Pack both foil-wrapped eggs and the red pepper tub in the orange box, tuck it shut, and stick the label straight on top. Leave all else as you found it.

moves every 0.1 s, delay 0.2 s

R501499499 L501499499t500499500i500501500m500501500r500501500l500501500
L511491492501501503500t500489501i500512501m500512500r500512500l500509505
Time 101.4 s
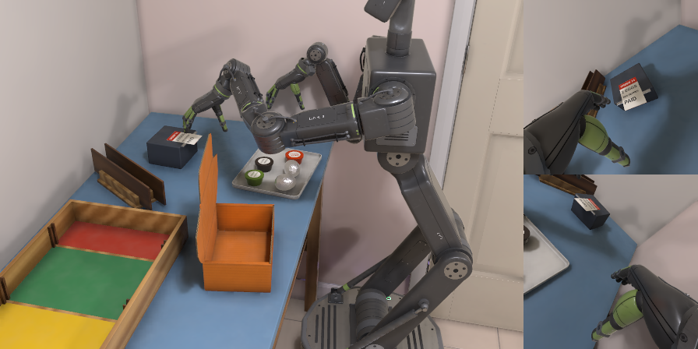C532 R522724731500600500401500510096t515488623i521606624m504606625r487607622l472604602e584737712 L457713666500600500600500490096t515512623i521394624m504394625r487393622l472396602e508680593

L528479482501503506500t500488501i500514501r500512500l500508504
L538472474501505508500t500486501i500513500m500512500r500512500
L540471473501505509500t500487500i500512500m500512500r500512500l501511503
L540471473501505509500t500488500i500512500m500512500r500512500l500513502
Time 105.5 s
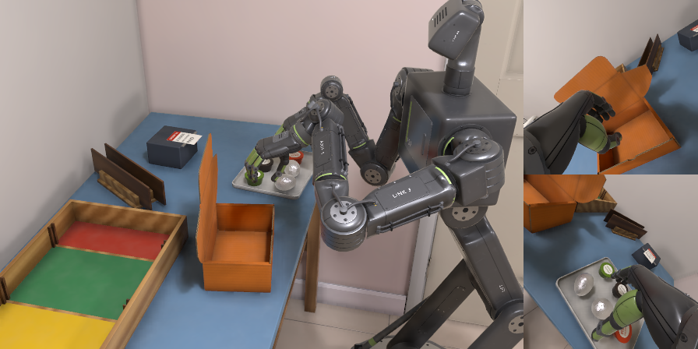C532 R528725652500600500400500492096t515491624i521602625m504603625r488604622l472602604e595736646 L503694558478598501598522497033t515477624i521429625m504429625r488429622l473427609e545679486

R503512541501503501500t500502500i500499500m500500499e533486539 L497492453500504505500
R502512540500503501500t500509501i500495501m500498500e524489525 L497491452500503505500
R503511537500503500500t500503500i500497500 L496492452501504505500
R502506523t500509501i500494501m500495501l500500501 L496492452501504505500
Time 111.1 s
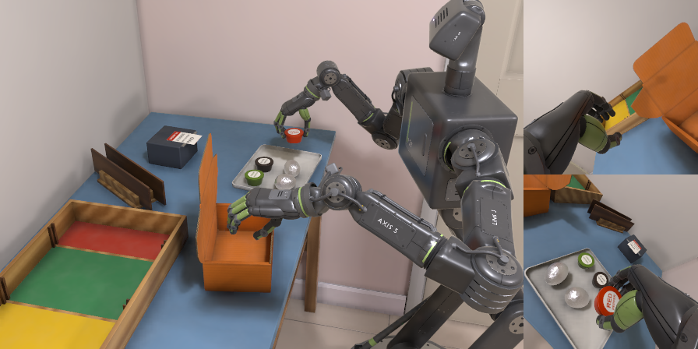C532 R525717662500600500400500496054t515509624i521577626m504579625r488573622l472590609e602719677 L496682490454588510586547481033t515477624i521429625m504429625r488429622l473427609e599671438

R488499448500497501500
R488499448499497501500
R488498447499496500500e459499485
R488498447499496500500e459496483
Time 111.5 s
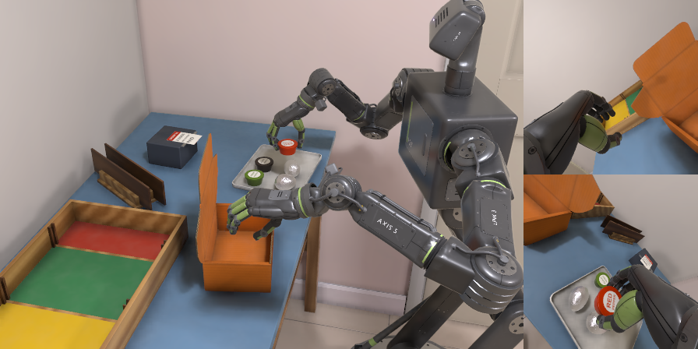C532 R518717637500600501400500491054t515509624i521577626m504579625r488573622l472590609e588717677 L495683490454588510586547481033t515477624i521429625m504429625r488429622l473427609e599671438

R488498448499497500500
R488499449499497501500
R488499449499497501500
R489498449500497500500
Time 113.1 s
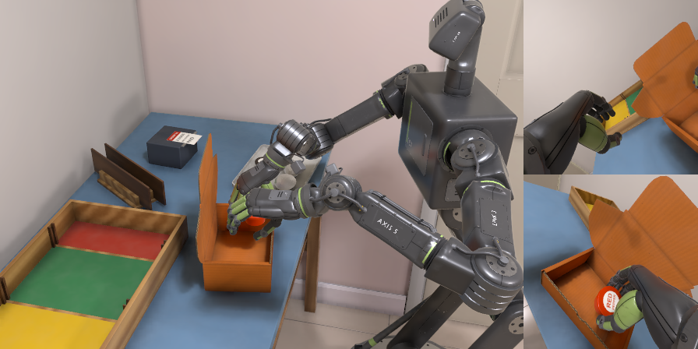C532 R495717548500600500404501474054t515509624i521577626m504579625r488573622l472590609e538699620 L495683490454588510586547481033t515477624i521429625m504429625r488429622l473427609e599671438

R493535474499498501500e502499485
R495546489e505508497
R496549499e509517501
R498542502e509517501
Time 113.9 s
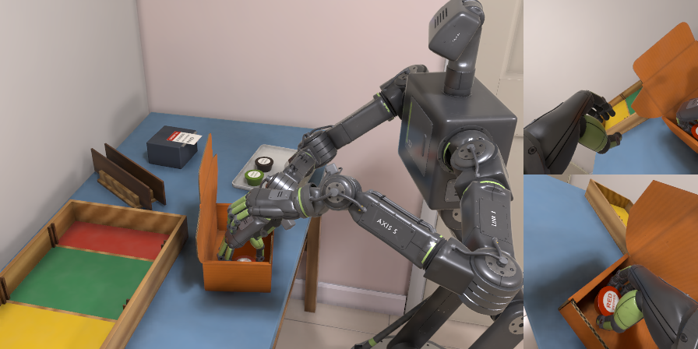C532 R490743533500600500405500470054t515509624i521577626m504579625r488573622l472590609e542704612 L495683490454588510586547481033t515477624i521429625m504429625r488429622l473427609e599671438

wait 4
R501498502
hold
hold
hold
R501498501t500505500i500498500m500499500
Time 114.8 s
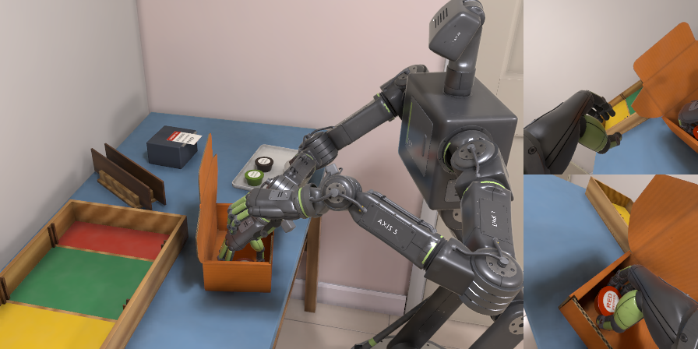C532 R490743533500600499405500470054t515509624i521577626m504579625r488573622l472590609e542704612 L495683490454588511586547481033t515477624i521429625m504429625r488429622l473427609e599671438

R501496501t499500500i500499500m500499500
R501494501t500498500i500502500m500502500r500502500l500502499
R501491501t500496500i500504500m500504500r500505500l500504498
R502474501t500493500i500513500m500510500r500514500l500507497
R504456502t500494500i500511500r500515500l499505498
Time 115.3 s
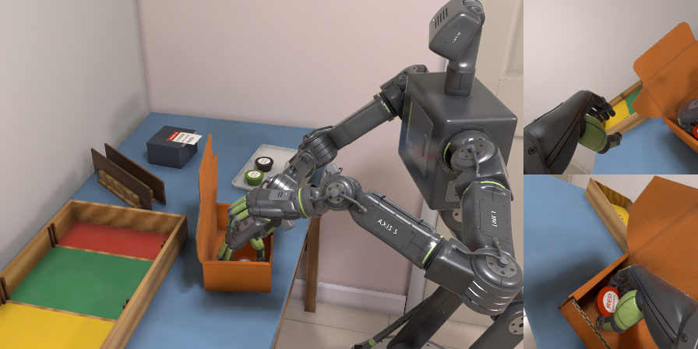C532 R490741533500600499405500470059t515506624i521579626m504581625r488575622l473590609e541703612 L495683490454588511586547481033t515477624i521429625m504429625r488429622l473427609e599671438

R507450508t500501500i500506500m500505500l499501500
R509454517t500503500l500498501e490484510
R511470532500501499500e493492524
R513484545500502499500
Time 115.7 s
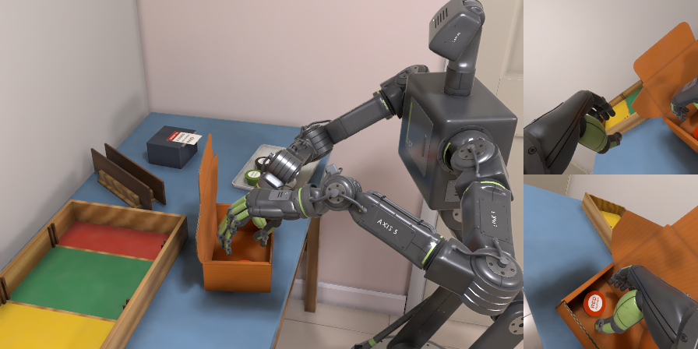C532 R492722536500600499405500470071t515503624i521589626m504589625r488590622l472592608e538697615 L495683490454588511586547481033t515477624i521429625m504429625r488429622l473427609e599671438

R514494551i500500499
R515496552500501500500
R515497552501501500500
R515497551501501500500
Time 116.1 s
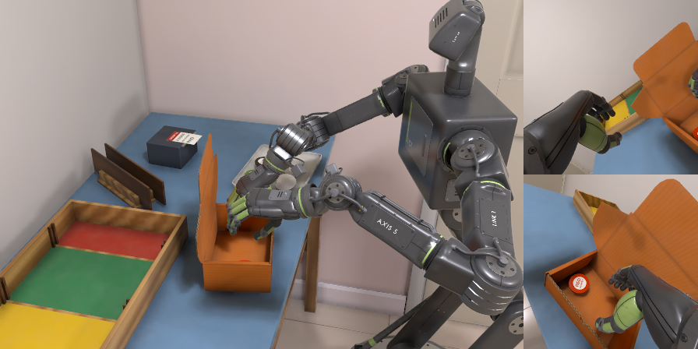C532 R498718557500600499404500472070t515504624i521589625m504589625r488590622l473591609e539700633 L495683490454588511586547481033t515477624i521429625m504429625r488429622l473427609e599671438

R515497551500501499500e514501546
R515497552500502499500e516498547
R514499552
R515501551
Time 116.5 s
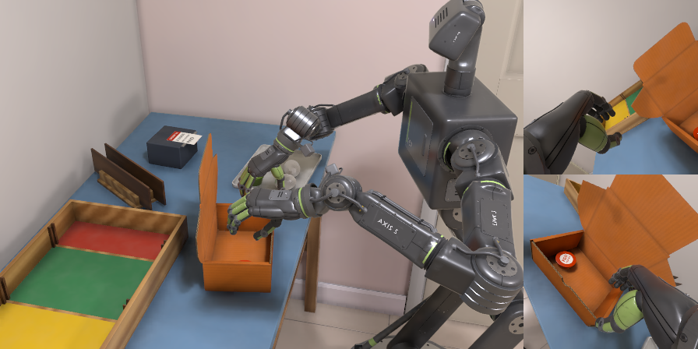C532 R505716579500600499403500474070t515504624i521589625m504589625r488590622l473591609e545700653 L495683490454588511586547481033t515477624i521429625m504429625r488429622l473427609e599671438

R515503551501501500500
R514505550
R514508550500501500500
R514510550500502499500
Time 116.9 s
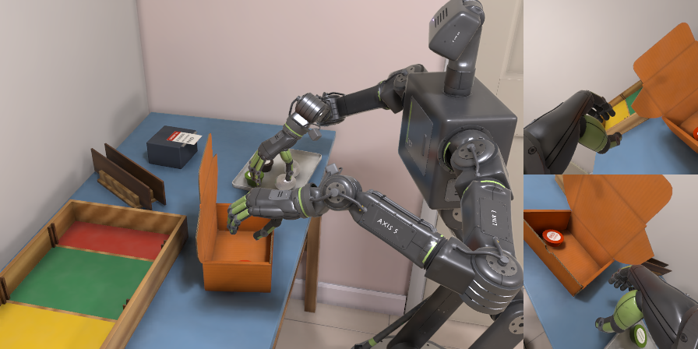C532 R511718601500600500403500476070t515504624i521589625m504589625r488590622l473591609e559699674 L495683490454588511586547481033t515477624i521429625m504429625r488429622l473427609e599671438

R514511550
R514512549500501500500e549463541
R515512549e550451538
R515512549500501500500e546442529
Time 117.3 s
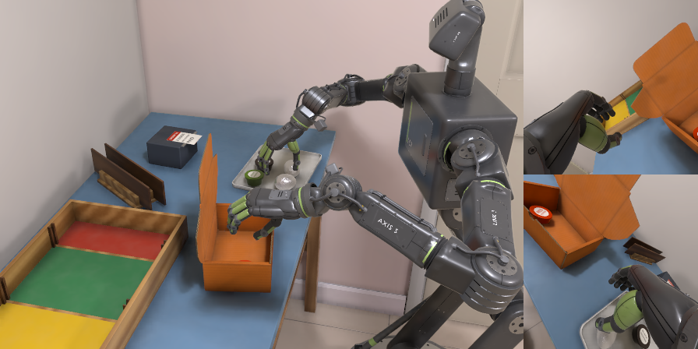C532 R517723623500600500403500478070t515504624i521589625m504589625r488590622l473591609e580687694 L495682490454588511586547481033t515477624i521429625m504429625r488429622l473427609e599671438

R514512549
R514511549501502500500
R514511548
R513511545500501500500e520449497
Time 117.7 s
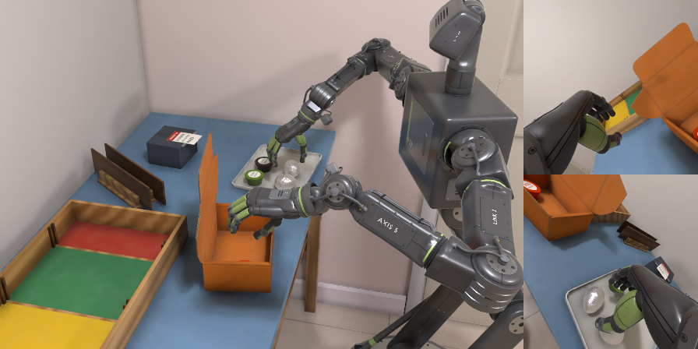C532 R524729644500600500402500480070t515504624i521589625m504589625r488590622l473591609e598658703 L496682490454588510586547481033t515477624i521429625m504429625r488429622l473427609e599671438

R508506528e511474497
R503501509
hold
R501499499
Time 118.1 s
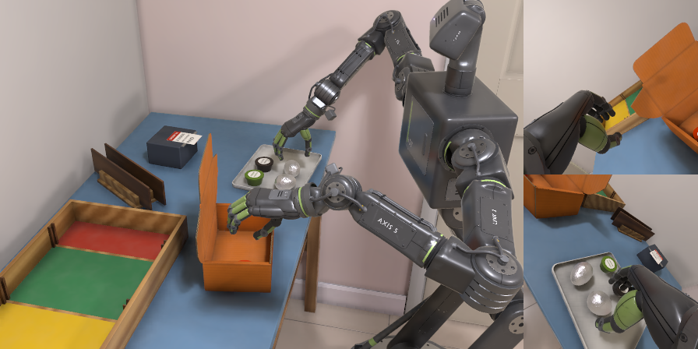C532 R527732657500600500402500481070t515504624i521589625m504589625r488590622l473591609e603644702 L495682490454588510586547481033t515477624i521429625m504429625r488429622l473427609e599671438

R501501499t500504500i500496500m500496500r500496500l500497501
R501513500t500505500m500499499
R501525500t500503500m500497500
R501525500t500504500i500497500l500499500
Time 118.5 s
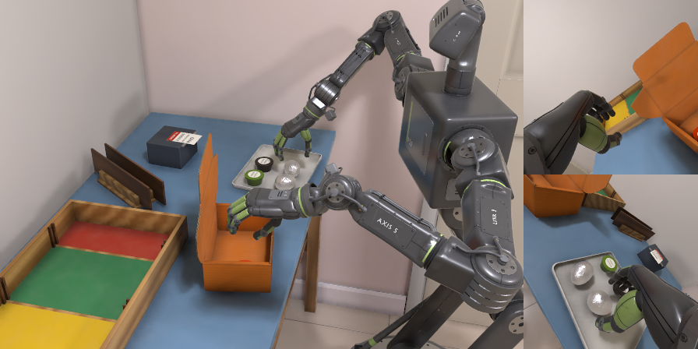C532 R527734657501600500402501481064t515507624i521586625m504587625r488587622l473589609e602647702 L495683490454588510586547481033t515477624i521429625m504429625r488429622l473427609e599671438

R501518500t500501500i500499500
R501509500
R501502500500500501500t500499500
hold
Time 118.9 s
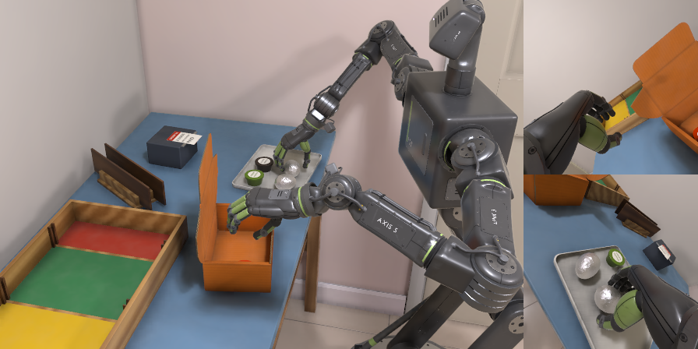C532 R527743657501600500402501481060t515509624i521584625m504585625r488586622l473588609e600653703 L495683490454588510586547481033t515477624i521429625m504429625r488429622l473427609e599671438

hold
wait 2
R501499499
R501499498
hold
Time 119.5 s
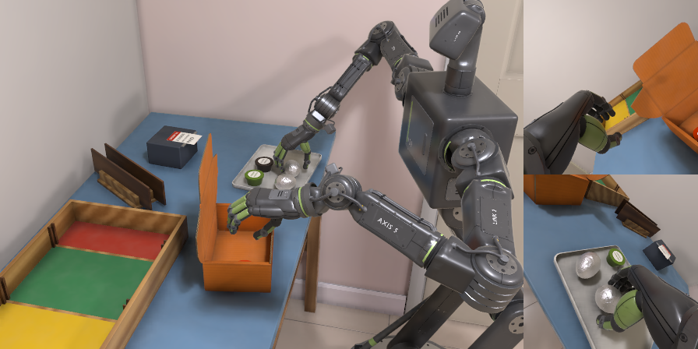C532 R527743657500600500402500481061t515509624i521584625m504585625r488586622l473588609e600654703 L495683490454588510586547481033t515477624i521429625m504429625r488429622l473427609e599671438

hold
R501499500
hold
Rt500505500i500494500m500495500r500495500l500495500
hold
Rt500505500i500494500m500495500r500495500l500496500
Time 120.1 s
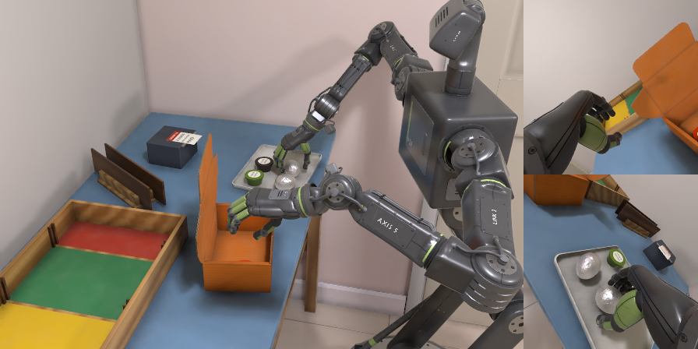C532 R527743656500600500402500480059t515510624i521583625m504584626r488585622l473586609e600654703 L495683490454588510586547481033t515477624i521429625m504429625r488429622l473427609e599671438

Rt500504500i500495500m500495500r500495500l500496500
Rt500504500i500495500m500495500r500495500l500496500
Rt500499500i500501500m500495500r500495500l500496500
Rt499500500i500501500m500499500r500494500l500495500
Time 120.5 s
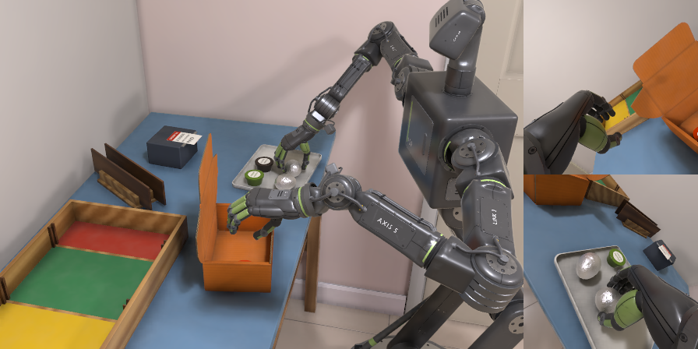C532 R527743656500600500402500481048t515514624i521577625m504577626r488578622l473580609e600654703 L495683490454588510586547481033t515477624i521429625m504429625r488429622l473427609e599671438

Rt500505499i500498500l500495500
Rt500511499i500495500m500499499
Rm500498499
Ri499495499m500496499r500498500l500498500
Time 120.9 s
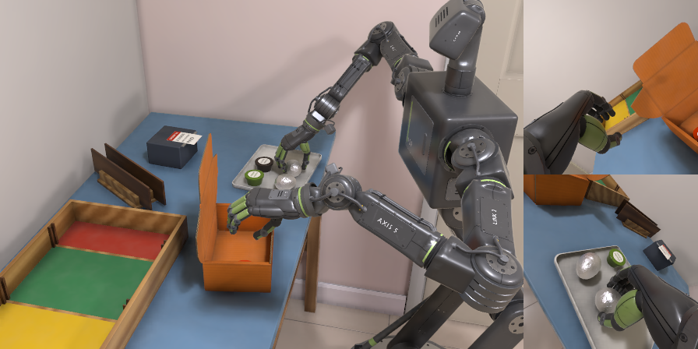C532 R527743656500600500402500481046t515516624i521576625m504577626r488572622l473574609e600654703 L495683490454588510586547481033t515477624i521429625m504429625r488429622l473427609e599671438

Ri499494499m500495499
hold
Rt501508499r500498499
hold
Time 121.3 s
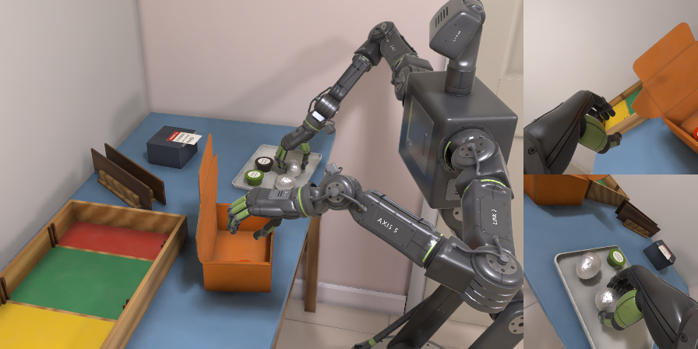C532 R527743656500600500402500481045t515516624i521576625m504576625r488571622l473573609e600654703 L495683490454588510586547481033t515477624i521429625m504429625r488429622l473427609e599671438

R501487500
R501465500
R500449497
R499446491
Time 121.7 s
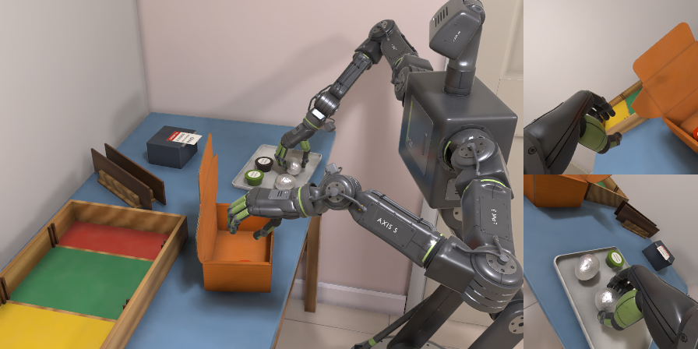C532 R527737657500600500402500481045t516516624i521575625m504576625r488571621l473572609e602648702 L495683490454588510586547481033t515477624i521429625m504429625r488429622l473427609e599671438

R495456479
R490470465t499509499m500497500
R488484459
R488493462
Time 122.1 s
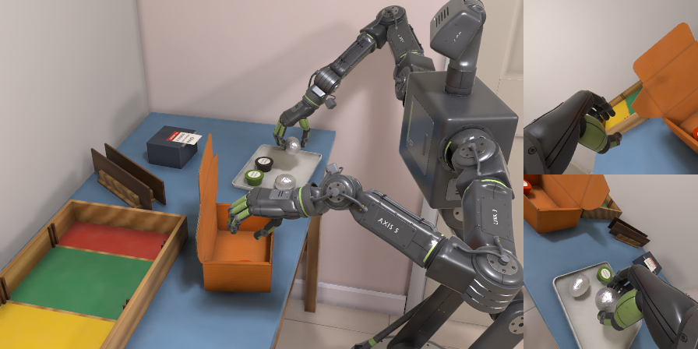C532 R524718647500600500402500480045t516516624i521575625m504576625r488571621l473572609e602646702 L496682490454588510586547481033t515477624i521429625m504429625r488429622l473427609e599671438

R488497464e463587488
R488498459e454576475
R486498452500500500500e446563463
R486499448e444550455
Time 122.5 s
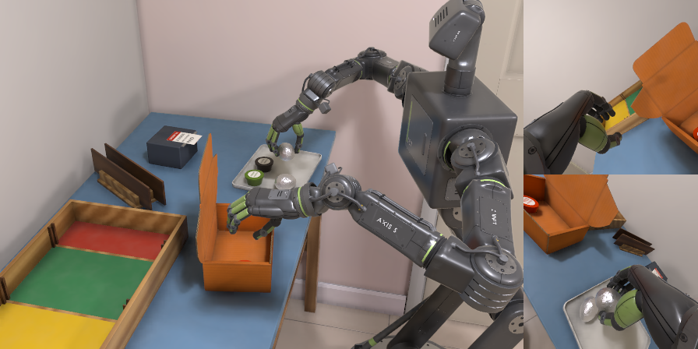C532 R518716630500600500402500480045t515516624i521575625m504576626r488571621l473572609e585681697 L495683491454588510586547481033t515477624i521429625m504429625r488429622l473427609e599671438

R485498447e447531455
R486499448e453521455
R486498449e458516452
R487499450e463512451
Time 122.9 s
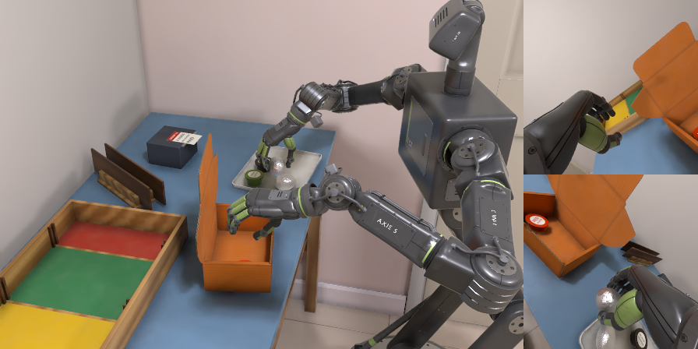C532 R511716607500600500402500480045t515516624i521575625m504576626r488571621l473572609e562697678 L495683490454588510586547481033t515477624i521429625m504429625r488429622l473427609e599671438

R486498450
R486499450
R486498450
R486499451r500500501
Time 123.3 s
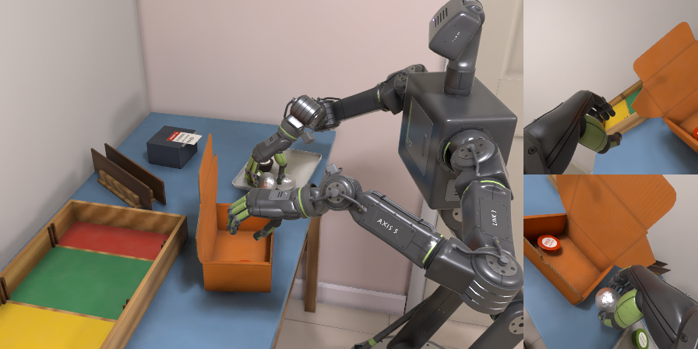C532 R504716585500600500402501480045t515516624i521575625m504576626r488571621l473572609e547701656 L495683490454588510586547481033t515477624i521429625m504429625r488429622l473427609e599671438

R485498450
R485499452
R486501452499499500500e485483461
R488515461e491487473
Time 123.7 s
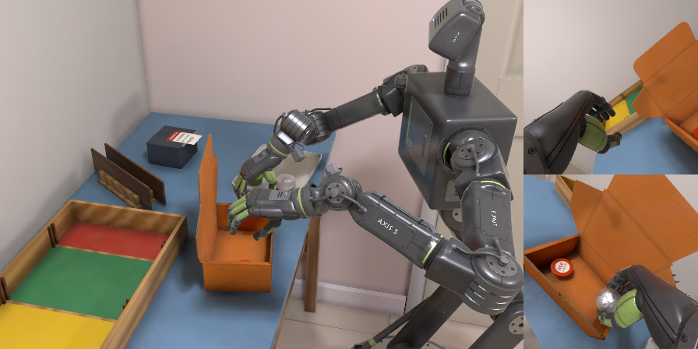C532 R497716562500600501402501480045t515516624i521575625m504576626r487571622l473572609e539700635 L495683490454588510586547481033t515477624i521429625m504429625r488429622l473427609e599671438

R490531474499500501500e501503482
R494544488e508516492
R496549498
R498544502
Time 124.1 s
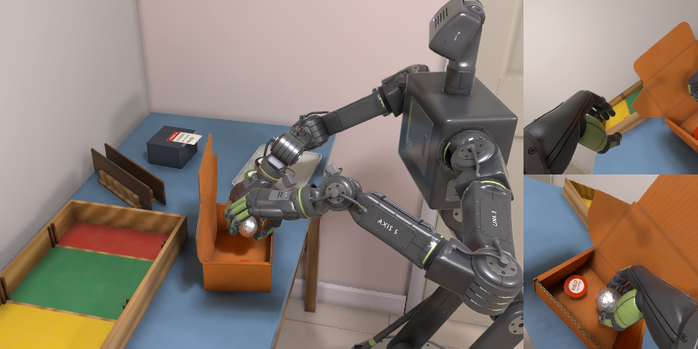C532 R492728549500600501402500480045t515516624i521575625m504576626r487571622l473572609e538699626 L495683490454588511586547481033t515477624i521429625m504429625r488429622l473427609e599671438

R499532502
R500517502
R501505501
hold
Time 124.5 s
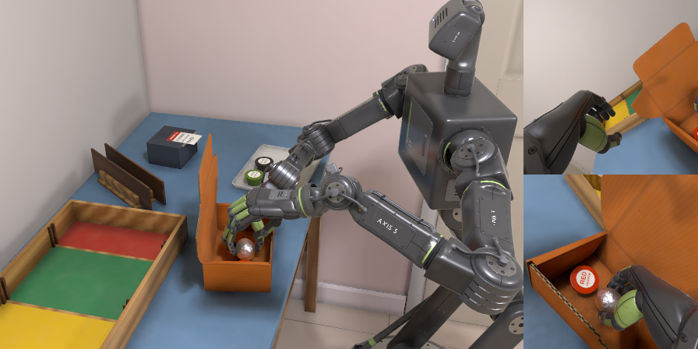C532 R491743549500600500402500480045t515516624i521575625m504576626r487571622l473572609e542705626 L495683490454588511586547481033t515477624i521429625m504429625r488429622l473427609e599671438

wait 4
R501498502
hold
R501499502i501496500m501496499r500498499
hold
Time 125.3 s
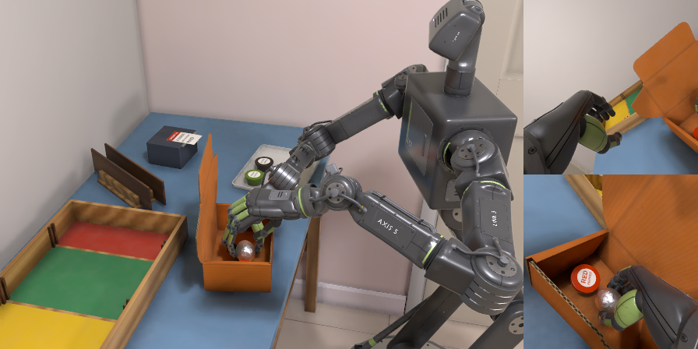C532 R491743549500600500402500480045t515516624i521575625m504576626r487571622l473572609e542705627 L495683490454588511586547481033t515477624i521429625m504429625r488429622l473427609e599671438

hold
R501497501t500505499i500497499m500498499r500499500
R501496501t500501500i499500500m499500500r500500501
R501494501t500498500i499502500m500502500r500502500l500502500
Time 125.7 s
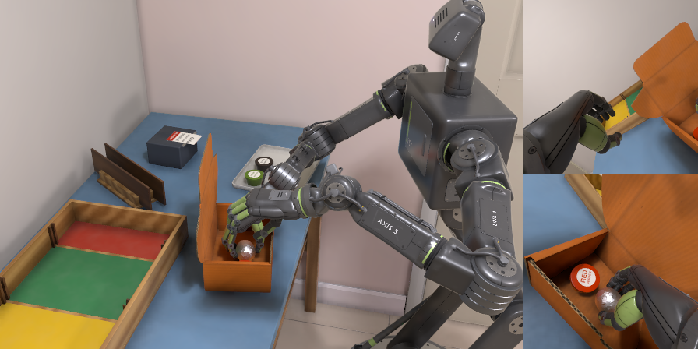C532 R491743550500600500402500480045t515516624i522575626m504576626r487571622l473572609e542705627 L495683490454588511586547481033t515477624i521429625m504429625r488429622l473427609e599671438

R501490501t500497500i500504500m500504500r500504500l500504500
R503474501t500493500i500508500m500509500r500511499l500512500
R505457502t500490500i500511500m500511500r500517499l500516499e489482498
R506452506500499500500t500493500e488479503
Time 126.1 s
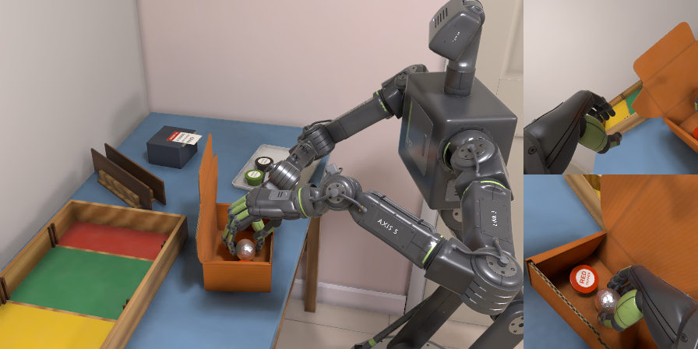C532 R491739550500600500402500480051t515513624i521578625m504579626r487574622l472576610e541704627 L495683490454588511586547481033t515477624i521429625m504429625r488429622l473427609e599671438

R507457514500496500500m500503500r500507500
R510471525500490500500
R512483535500485500500
R514492541500483499500
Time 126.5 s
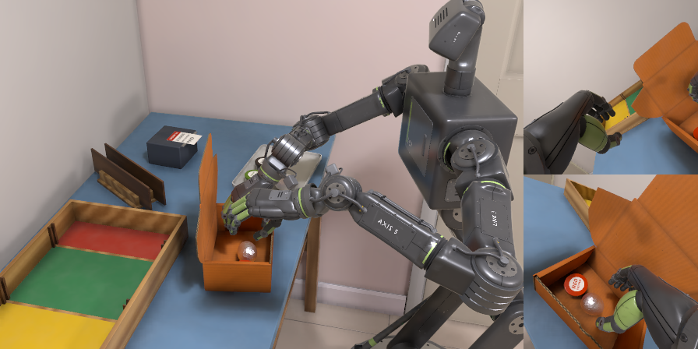C532 R494721553500600500403500475068t515505624i521588625m504588626r487589622l472590609e538697633 L495683490454588511586547481033t515477624i521429625m504429625r488429622l473427609e599671438

R514495543500482500500
R514496543500482500500
R514496543500483500500
R514498543500483499500
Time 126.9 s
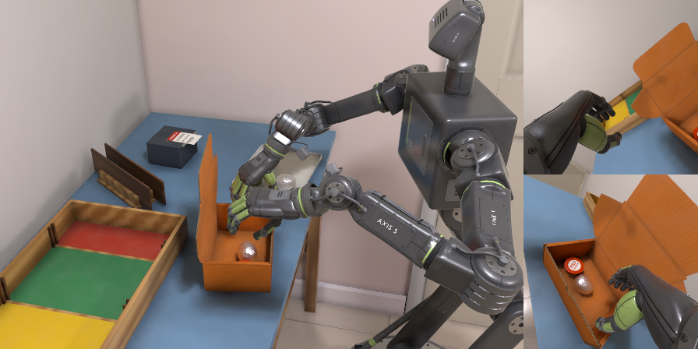C532 R500717571500600500413500451068t515505624i521588625m504588626r487589622l472590609e544697655 L495682490454588511586547481033t515477624i521429625m504429625r488429622l473427609e599671438

R514500543500482499500
R514502544500482500500
R515505544500482500500
R515508544500482500500
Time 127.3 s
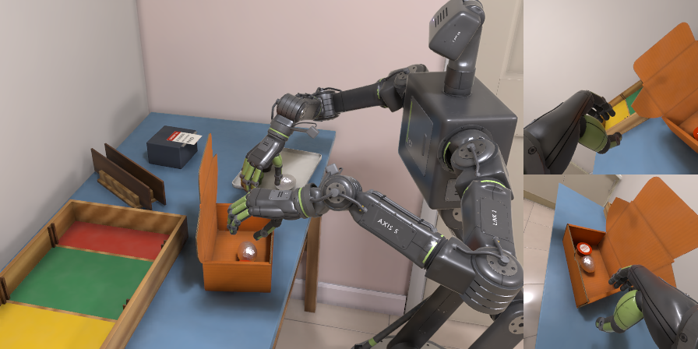C532 R506717589500600500429500429068t515505624i521588625m504588626r487589622l472590609e556693674 L495683490454588511586547481033t515477624i521429625m504429625r488429622l473427609e599670438

R514511544501482500500
R514513544501483500500
R514515544500483500500
R514516544500482500500
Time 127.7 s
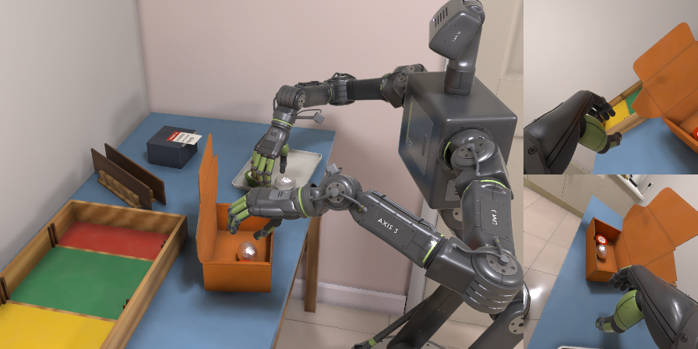C532 R512721609500600500451500413068t515505624i521588625m504588626r487589622l472590609e571687689 L496683490454588511586547481033t515477624i521429625m504429625r488429622l473427609e599671438

R514516543500482500500
R515515542500482499500
R514514540501483500500
R509509525501489500500
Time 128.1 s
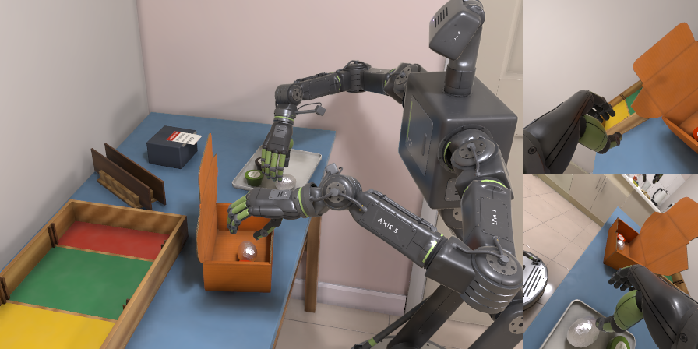C532 R518728628500600500475500403068t515505624i521588625m504588626r487589622l472590609e583681697 L495682490454588510586547481033t515477624i521429625m504429625r488429622l473427609e599671438

hold
R501499500500499500500
hold
hold
